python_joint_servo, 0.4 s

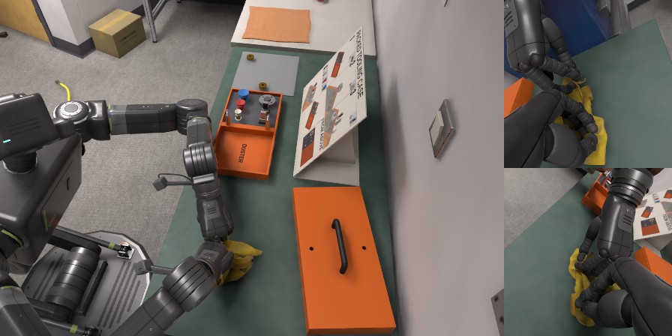R joints 103 37 -58 87 105 -87 -35, 575 -121 49, 0 0 -100, 8 100 0, 0, tips 13 48 123, 24 47 125, 6 61 124, -10 43 56, -22 42 51. L joints 102 23 -65 98 79 -76 9, 555 -24 17, 0 0 -100, -45 89 0, 0, tips 16 -44 121, 23 -58 124, 6 -56 123, -10 -43 56, -22 -42 51. Torso joints 83. Base. Camera 728 -467 862, -10 64 -77, 99 16 0
right.servo_j([1.794, 0.649, -1.016, 1.516, 1.825, -1.517, -0.606])
right.gripper.move(0.000)
right.move_thumb(0.013, 0.048, 0.123)
right.move_index(0.024, 0.047, 0.125)
right.move_middle(0.006, 0.061, 0.124)
right.move_ring(-0.010, 0.043, 0.056)
right.move_little(-0.022, 0.042, 0.051)
left.servo_j([1.774, 0.409, -1.129, 1.716, 1.384, -1.324, 0.152])
left.gripper.move(0.000)
left.move_thumb(0.016, -0.044, 0.121)
left.move_index(0.023, -0.058, 0.124)
left.move_middle(0.006, -0.056, 0.123)
left.move_ring(-0.010, -0.043, 0.056)
left.move_little(-0.022, -0.042, 0.051)
torso.move(0.083)
base.move(0.000, 0.000, 0.000)

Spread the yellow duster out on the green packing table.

right.servo_j([1.794, 0.650, -1.016, 1.517, 1.825, -1.517, -0.605])
right.move_thumb(0.016, 0.059, 0.118)
right.move_index(0.022, 0.041, 0.122)
right.move_middle(0.006, 0.058, 0.123)
right.move_ring(-0.010, 0.042, 0.056)
right.move_little(-0.021, 0.041, 0.051)
left.servo_j([1.823, 0.388, -1.089, 1.666, 1.461, -1.374, 0.083])
left.move_thumb(0.016, -0.049, 0.119)
left.move_index(0.023, -0.054, 0.123)
left.move_middle(0.006, -0.053, 0.122)
